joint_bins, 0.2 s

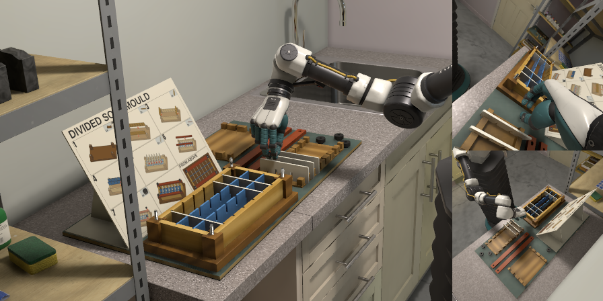R joints 34 39 76 74 -100 -67, 496 -398 105, 2 4 -100, 36 93 5, 13, tips 15 33 124, 24 61 125, 7 61 125, -10 40 66, -21 39 59. Torso joints 451. Base. Camera 328 1241 815, 16 -91 -39, -99 -15 -6

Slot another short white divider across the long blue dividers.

124 145 116 141 130 114 37 128 128 128 128 128 128 128 128 128 128 128 128 128 128 128 128 128 128 128
